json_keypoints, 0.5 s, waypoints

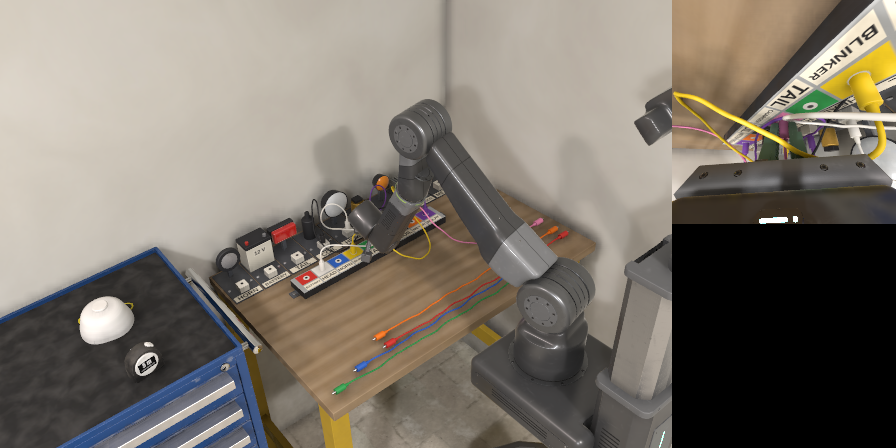R 668 -28 44, 44 -53 -73, 77 64 0, 13. Base. Camera -547 872 1205, 68 -42 -59, -58 -81 -9
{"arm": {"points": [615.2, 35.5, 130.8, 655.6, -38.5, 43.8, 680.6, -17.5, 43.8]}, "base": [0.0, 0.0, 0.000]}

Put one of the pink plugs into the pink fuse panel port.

{"arm": {"points": [615.1, 34.4, 131.6, 649.7, -43.1, 43.5, 686.2, -12.4, 43.7]}, "base": [0.1, 0.0, 0.000]}
